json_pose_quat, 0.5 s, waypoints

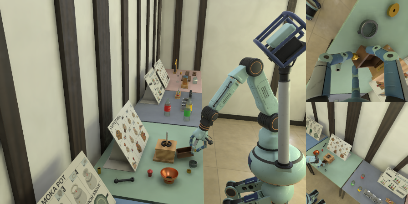R 368 240 67, 25 7 -96, 90 34 26, 46, tips 0 -21 142, 33 13 146, -34 13 146. Base. Camera 151 1515 855, 34 -87 -36, -93 -37 3
{"arm": {"position": [0.368, 0.240, 0.067], "rotation": [0.085, 0.565, 0.814, 0.102], "gripper": 0.046, "thumb": [0.000, -0.021, 0.142], "index": [0.033, 0.013, 0.146], "middle": [-0.034, 0.013, 0.146]}, "base": [0.000, 0.000, 0.000]}

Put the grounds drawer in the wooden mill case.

{"arm": {"position": [0.377, 0.241, 0.070], "rotation": [0.085, 0.567, 0.812, 0.108], "gripper": 0.030, "thumb": [0.000, -0.019, 0.142], "index": [0.007, 0.011, 0.139], "middle": [-0.008, 0.010, 0.138]}}
